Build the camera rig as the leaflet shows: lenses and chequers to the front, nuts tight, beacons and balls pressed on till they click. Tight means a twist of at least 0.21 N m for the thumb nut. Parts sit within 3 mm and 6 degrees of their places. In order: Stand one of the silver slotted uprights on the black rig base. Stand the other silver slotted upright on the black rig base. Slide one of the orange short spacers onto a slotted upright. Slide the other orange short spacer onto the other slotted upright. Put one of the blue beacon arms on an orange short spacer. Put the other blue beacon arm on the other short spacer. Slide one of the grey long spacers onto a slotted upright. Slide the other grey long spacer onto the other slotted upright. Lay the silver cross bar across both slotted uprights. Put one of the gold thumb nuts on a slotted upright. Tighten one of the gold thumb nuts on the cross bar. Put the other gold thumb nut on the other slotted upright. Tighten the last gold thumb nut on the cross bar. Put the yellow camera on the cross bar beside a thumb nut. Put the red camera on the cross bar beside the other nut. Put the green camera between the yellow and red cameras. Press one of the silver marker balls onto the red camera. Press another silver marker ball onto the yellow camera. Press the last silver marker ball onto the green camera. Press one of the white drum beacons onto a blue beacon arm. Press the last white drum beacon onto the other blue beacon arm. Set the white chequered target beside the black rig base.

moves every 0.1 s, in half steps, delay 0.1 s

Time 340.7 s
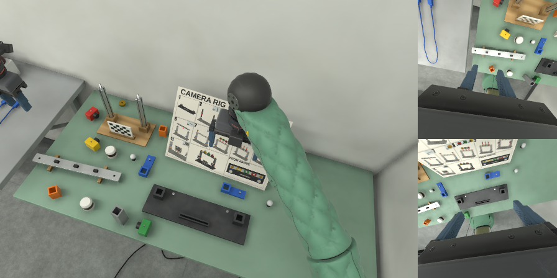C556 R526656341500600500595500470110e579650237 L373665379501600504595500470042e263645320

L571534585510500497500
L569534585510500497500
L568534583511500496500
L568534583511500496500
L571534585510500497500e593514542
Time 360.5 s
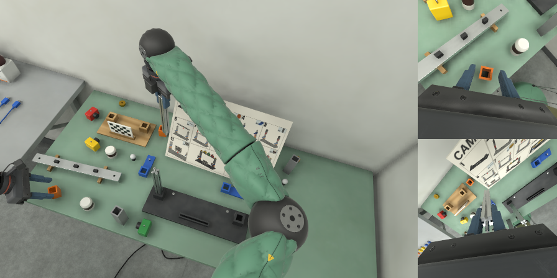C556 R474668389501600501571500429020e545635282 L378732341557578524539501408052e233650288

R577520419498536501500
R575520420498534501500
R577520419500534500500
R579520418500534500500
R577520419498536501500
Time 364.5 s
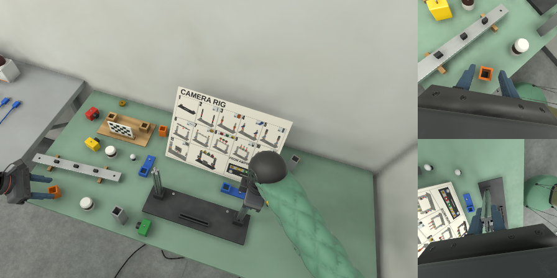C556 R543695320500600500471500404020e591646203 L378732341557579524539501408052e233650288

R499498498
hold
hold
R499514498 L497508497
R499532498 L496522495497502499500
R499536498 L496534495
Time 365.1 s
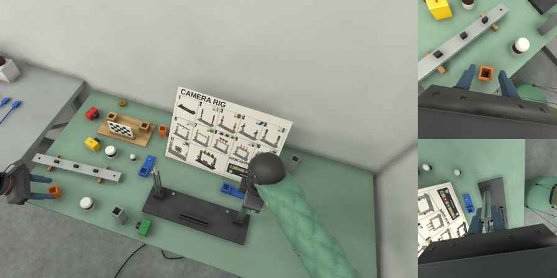C556 R543697320500600500471500404020e591646203 L378733341557579524539501408052e233650288

R499526498 L499538496
L499530498
L499518498
R499498496
hold
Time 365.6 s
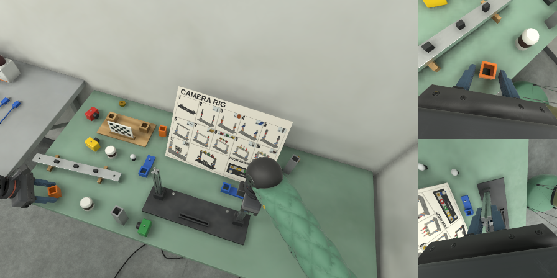C556 R543703320500600500471500404020e591648202 L377741341558578523538499407052e234653288

R499498498 L499498498
R499500498500500500519 L499498498500500500466
hold
hold
hold
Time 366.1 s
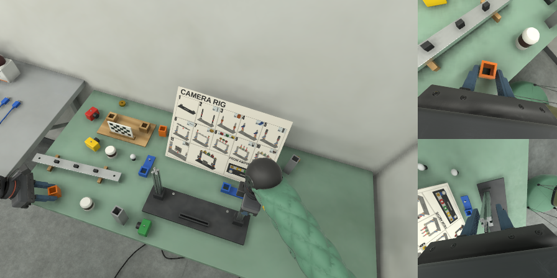C556 R542703320500600500471500404038e591648202 L377741341558578523538499407037e234653288

R499496498
hold
R499494498 L501496497
R499488498 L503488497
R499478498 L508474498500502500500
R499462498 L523458499501506502500
R499448498 L544444501500510500500
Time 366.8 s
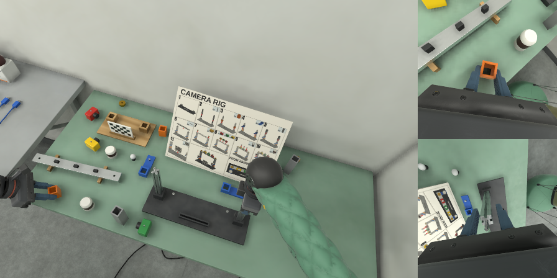C556 R542701320500600500471500404039e591648202 L378739341558579523537499407029e234653288

R498438501500498500500 L567438500500514500500e540504553
R497430505498496501500e499478523 L584434499500516500500
R494422514500490500500 L594432498500520500500
R488418521500486500500 L596432499500522500500
R483422524500484500500 L596434499502520499500
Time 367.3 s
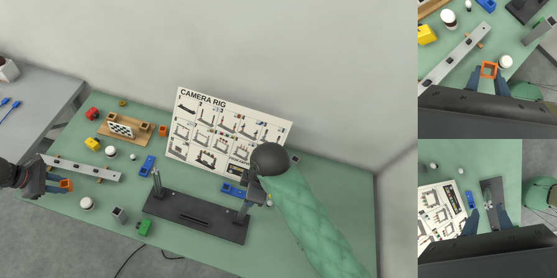C556 R542685321500600500474500403039e591642205 L395724341560579515525499403029e244653300

R483426524500484500500 L596434497502520499500
R489446518500486500500 L594434498499520498500e582500573
R491464511500490500500 L594432498499520498500
R495480504 L594434498500520500500
L596432499500522500500
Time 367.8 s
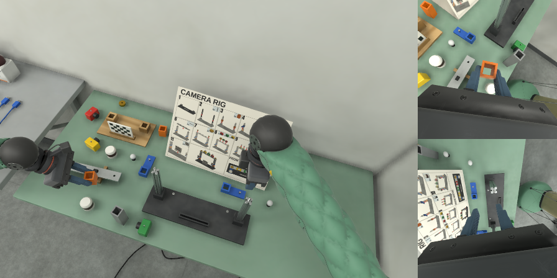C556 R539671327500600500486500401039e590639213 L418709341562579505509499400029e262654318

L594434498500520500500
R499498496 L594434498502520499500e601488561
L596434497502520499500e602482558
L594434500500520500500
L592438500499520498500
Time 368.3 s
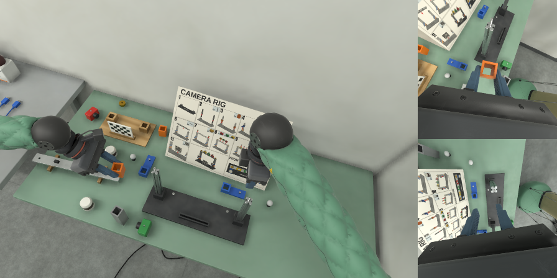C556 R539669327500600500487500401039e590639213 L445691341561579493488500401029e286650333

L592442500501520497500
L581464498502518499500
L566482498500514500500e583500524
L544504499499508498500
L521516500499504498500
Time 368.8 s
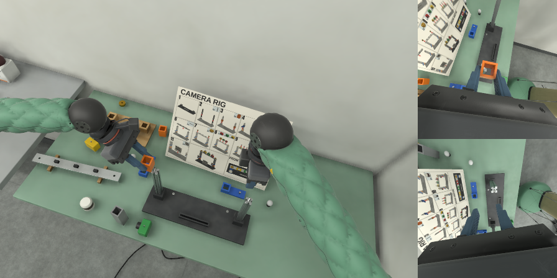C556 R539670327500600500487500401039e590638213 L468681342559579483472500404029e310648343

L504518499
L497512499
L497506499
hold
hold
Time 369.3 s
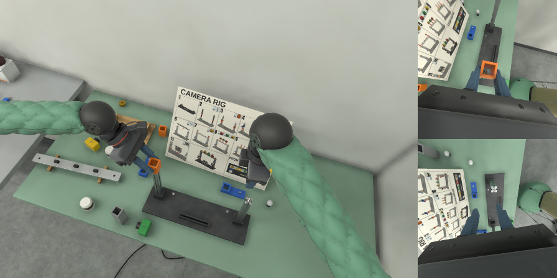C556 R539669327500600500487500401039e590638213 L471685342559578481470499405029e312650343

hold
hold
hold
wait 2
R496496499 L493496498
L491496499
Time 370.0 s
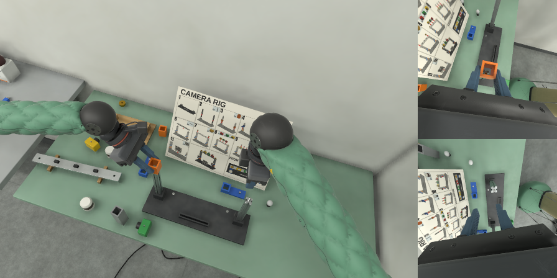C556 R539669327500600500487500401039e590638213 L471685342559578481470500404029e312650343

hold
hold
hold
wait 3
L497500499
L499504498
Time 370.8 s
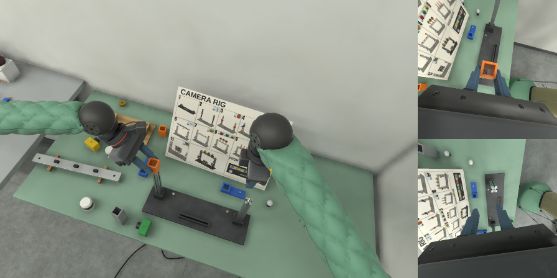C556 R539669327500600500487500401039e590638214 L470685342559578481470500404029e312650343

L500508500
L500508500
L500508500
L497508499
L497510499
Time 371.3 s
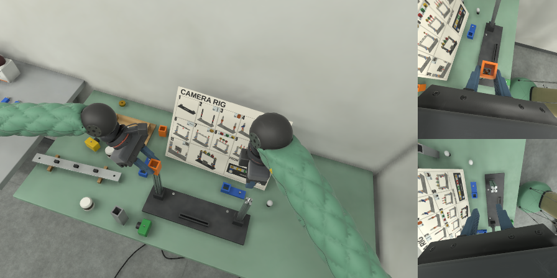C556 R539669327500600500487500401039e590639214 L471687342559578481470499404029e312651343

L497510499
L497510499
L497508497
hold
hold
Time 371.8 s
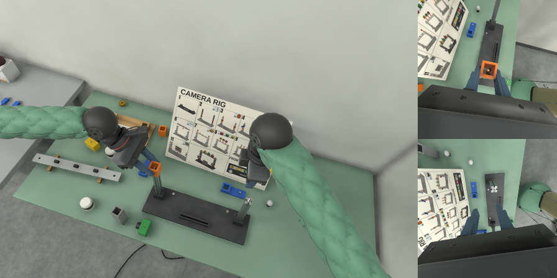C556 R539669327500600500487500401039e590638214 L471690342559578481470499404029e312653342

L497496499
hold
L497504499
L497526499e508512500
L497552499
L497574499
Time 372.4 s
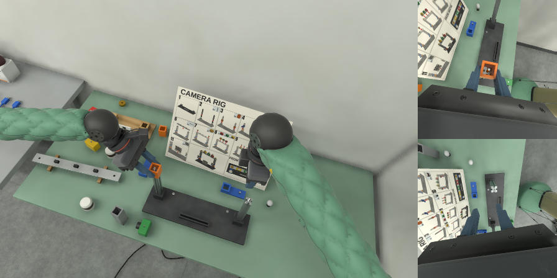C556 R539669327500600500487500401039e590639214 L471694342559578481470500405029e312654342

L497586499
L496592499
L496592499e511546488
L497592499
L497580499
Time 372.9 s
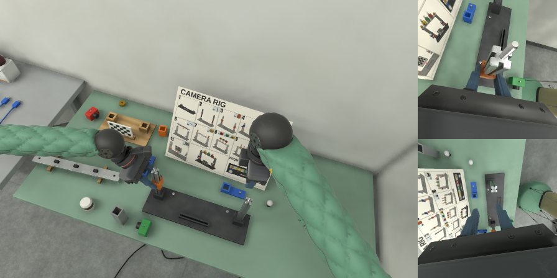C556 R539669327500600500487500401039e590638214 L471718342559578481470499405029e312665339

L497564499
L497536499502500499519
L497512499
hold
hold
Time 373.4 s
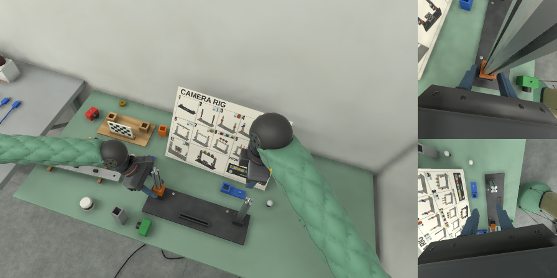C556 R539669327500600500487500401039e590638214 L471730342559578481470500405048e313672337

R494496502500500500514 L496494499
R485498511 L490486501
R472498525499500498500 L484474503
R456500547498500494500 L475458506
R441502565498500494500 L467446508501504502500e483470507
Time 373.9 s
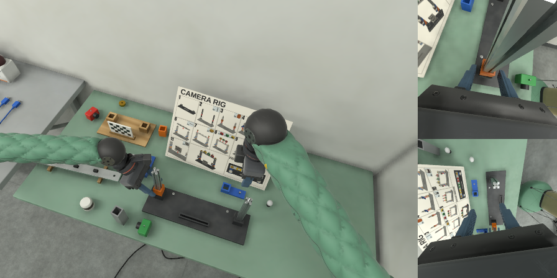C556 R535670331501600500487500401053e588639217 L469726343559579482470500405048e311671337

R428506579500500492500 L460438506502510506500e484460509
R427506582500500492500 L459440502503516510500e491458511
R424504585500500492500e445480612 L460440498504524513500
R423504583500500494500e441466611 L459446496507530515500
R426500584501500491500e437474606 L459448496509532516500
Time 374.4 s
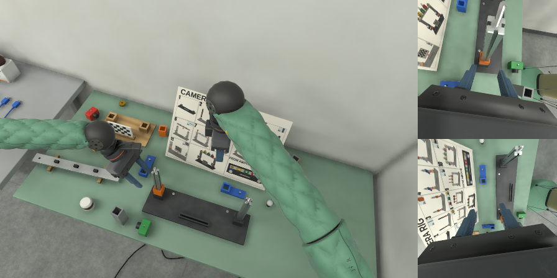C556 R518672352507600498486499401053e578639242 L459712344550583476458500409048e306660339

R423504583500500492500 L456452495510534518500
R423506587500500492500 L457448497512536517500
R423504587500500494500e413488605 L458448499511536515500
R425506582502500493500e416468593 L460450498513534515500
R423504583502500493500e408468594 L460448498513534515500
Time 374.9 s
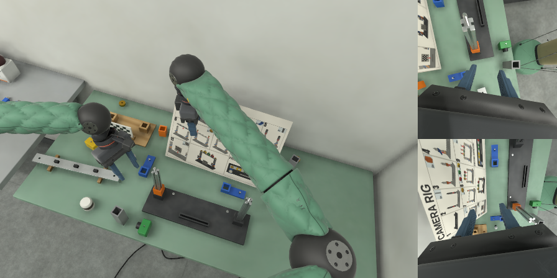C556 R498674375513599497486499401053e561634267 L448700344530591472432500426048e306648342

R425502582501500491500 L460448498515534514500
R426506584500498492500 L460450498515534514500
R430508583500498494500 L463448501516534512500
R432518578500500494500 L463448501518534509500
R446536561501500491500 L463450501518534509500
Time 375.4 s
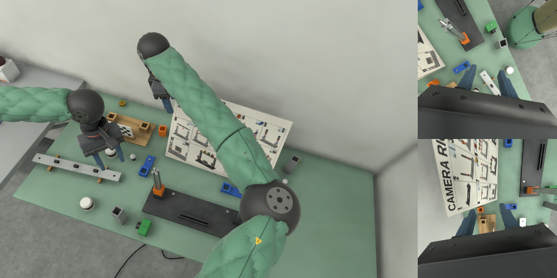C556 R479676397520598496487499401053e537628288 L438687344512597479413500450048e306636343

R458556547501500491500 L464450499518534509500e496458501
R472582532502500493500 L466448500517534507500
R484600522500500494500 L466448500519534507500
R488610516500500494500 L469452501518532505500
R488612514500500494500 L475458500516526503500
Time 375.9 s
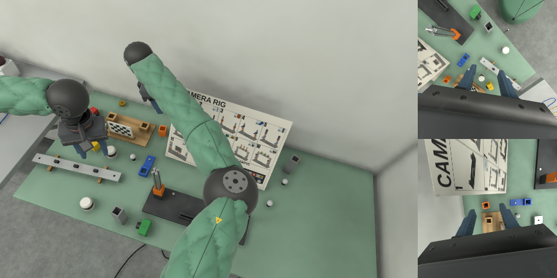C556 R470693407526596496486499401053e519634299 L429676345502600492403500476048e302625343

R488612514501500491500 L481470500511520503500
R488610514500498492500 L489478499507512502500
R489602512500498494500 L496488499
R492590509501500496500
R495564504
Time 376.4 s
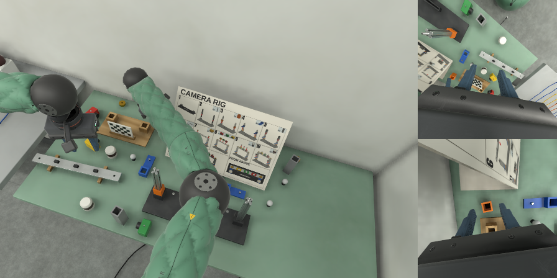C556 R467722412532594495487499401053e506647302 L424669346500600500400500491048e299620341

R498542501501500497500
R499518498
R499506496
hold
hold
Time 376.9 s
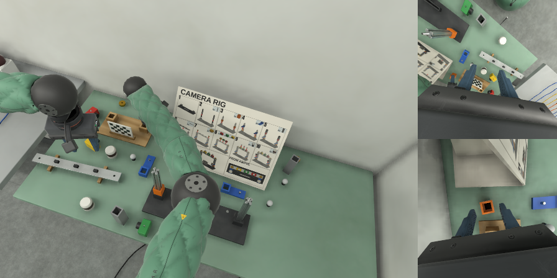C556 R466733413534594495486500401053e501652303 L425669346500600500400500491048e299620341

hold
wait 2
R505496496 L503498497
R506496494 L505498496
hold
L505496494
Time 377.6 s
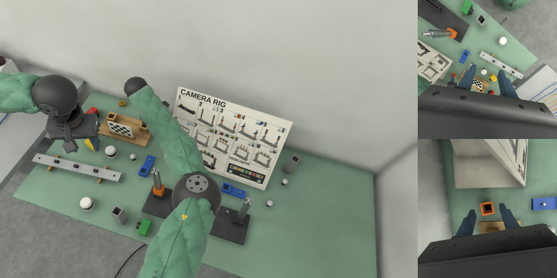C556 R466733413534594495486500401053e502652303 L425670346500600500400500491048e300620342

hold
L501496497
R501502497
R499512498501500502500
R499524498
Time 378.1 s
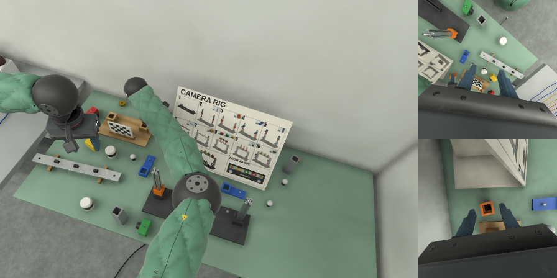C556 R466733413534594495486500401053e502652303 L425669346500600500400500491048e300620342

R502534499
R501536497
R501526496
R501512496
R501504497
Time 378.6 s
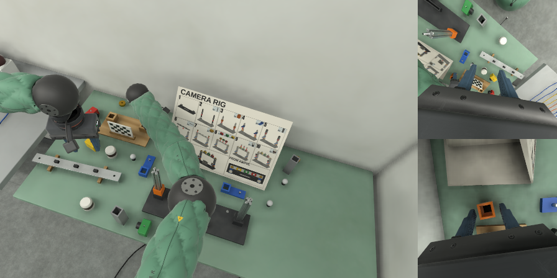C556 R466741413534594495486500401053e499656303 L425669346500600500400500491048e300620342

hold
hold
R501496496500500500466
hold
hold
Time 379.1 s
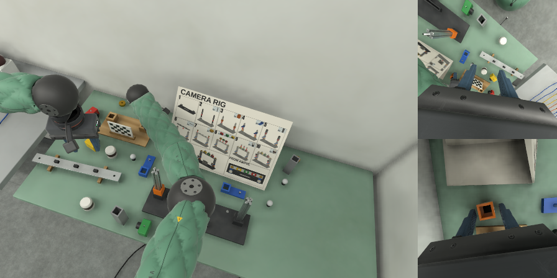C556 R466742413534594495486500401040e499657303 L425669346500600500400500491048e300620342

hold
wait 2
R501490497
R501480497
R501462496
R504438492
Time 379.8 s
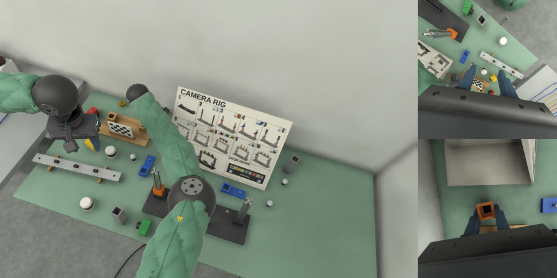C556 R466741413534594495486500401029e499656303 L425669346500600500400500491048e300620342

R506418492500502500500
R509400489500504500500
R508390487
R510386486500504500500e508464504
R508388487e506464500
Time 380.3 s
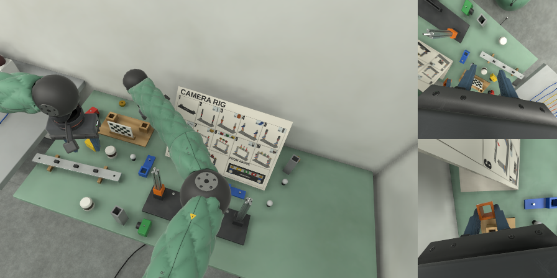C556 R467723412534594495485500401029e508645302 L425669346500600500400500491048e300620342

R510388486498504501500
R515388483
R519394475500504500500
R528406464
R540426448500504500500
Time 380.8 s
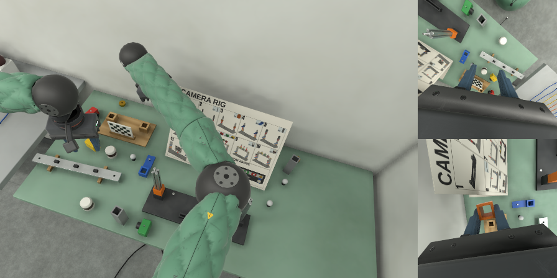C556 R470694408533594494483500402029e516632300 L425669346500600500400500491048e300620342

R553448435e560464471
R563470421498504501500e571466459 Le507506502
R569484413498504501500e575480453
R572496410498504501500e577500446
R572494410e574478443
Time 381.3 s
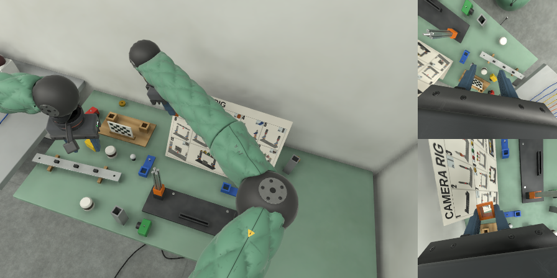C556 R484680391534594493480500402029e537622288 L425670346500600500400500491048e300620342

R570498409498504501500e569474440
R572494408
R572498408499504503500
R572496410
R571496413500504500500
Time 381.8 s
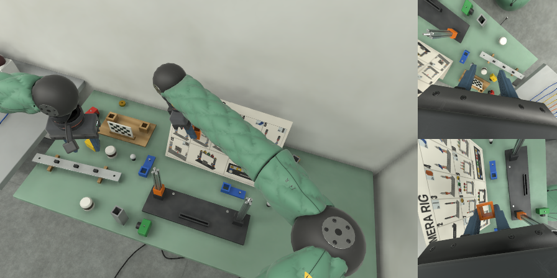C556 R503679368533594492477500403029e559617269 L425669346500600500400500491048e300620341

R571496413
R572496410498504501500
R572496408498504501500
R570496409498504501500e549502417
R570496409500504500500
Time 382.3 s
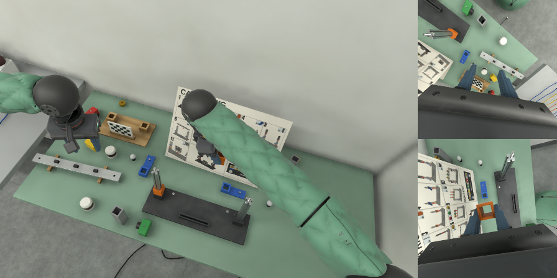C556 R521679346532594492474500403029e576617246 L426669346500600500400500491048e300620341

R569494411500504500500
R562502418497504499500
R552508433
R538518448
R521526468500502500500
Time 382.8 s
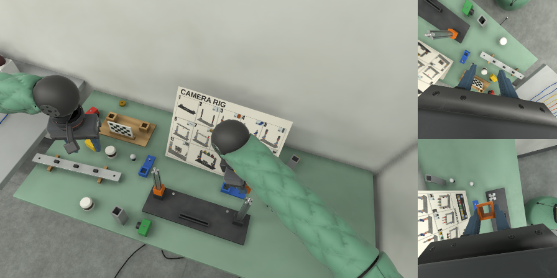C556 R539679324532594490471500404029e587618222 L426669345500600500400500491048e300620342

R508526485
R502518493
R499510496
hold
hold
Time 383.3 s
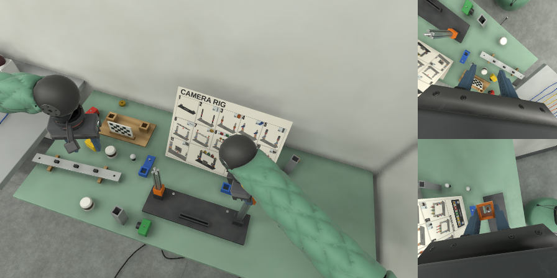C556 R542685320532594490470500404029e589621217 L426669346500600500400500491048e300620342

hold
hold
hold
R494496502
R492496502
hold
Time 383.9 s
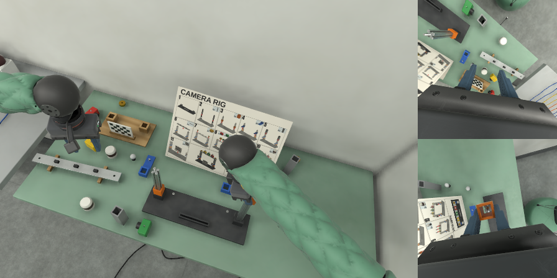C556 R542686320532594490471500404029e589621217 L426669346500600500400500491048e300620342

hold
R497496497
hold
R497498499
R497504499
R497508497499500498500
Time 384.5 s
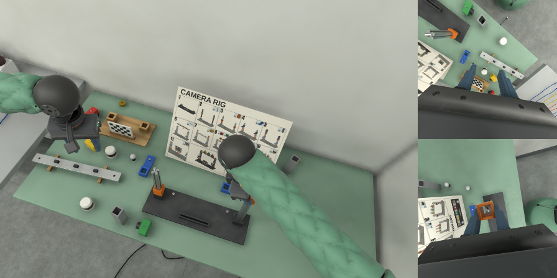C556 R542686320532594490471500404029e589621218 L426669345500600500400500491048e300620342

R499508496
R499506496501500497500
R497508499e496500514 Le507506502
R497508499
R497506499
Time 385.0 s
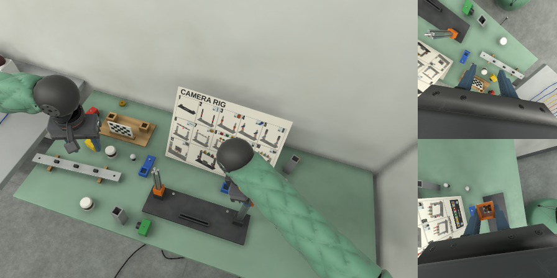C556 R542688320533594490470500404029e589621218 L426669346500600500400500491048e300619342

R497506499
R497508499
R497504499
hold
hold
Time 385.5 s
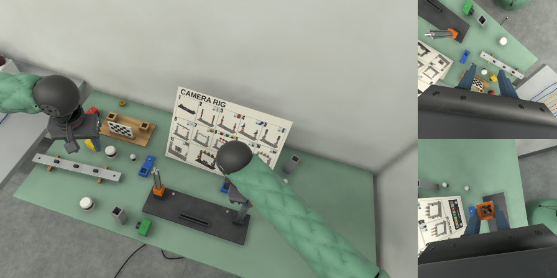C556 R542691320533594490470500404029e589622218 L426669346500600500400500491048e300620341

R497500499499500498507
R497520499499500496500
R497540499497500490500
R499544498493500479500
R501538497490500469500
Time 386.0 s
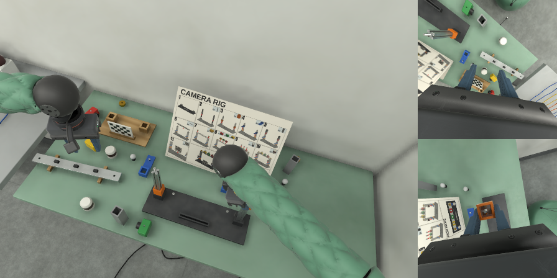C556 R542697320538592489470500404030e588624220 L426669345500600500400500491048e300620341

R501540497489500464500
R501544497489500466500e469496575 Le505506503
R501558496493500477500e470494566
R501576496496500489500e476512550
R501592496e482536537
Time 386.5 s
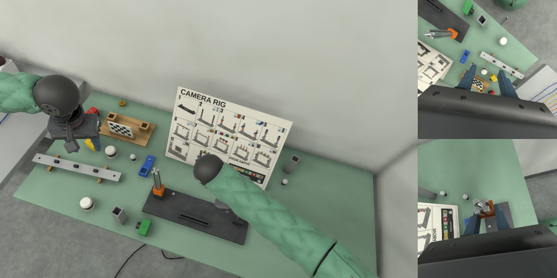C556 R542710320558579482470500405030e583624233 L426669346500600500400500491048e300619342

R499592498
R499572498
R499548498502500499518
R497524497
R497506497
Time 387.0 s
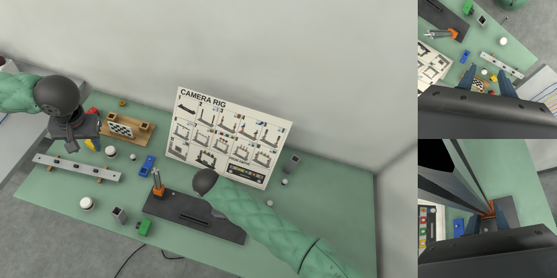C556 R543729320559579482470500405030e580632238 L426669346500600500400500491048e300619341

hold
L497500499500502500506
R494488502 L503510501
R489478504 L508522506496504499500
R479464507 L519542513491508499500
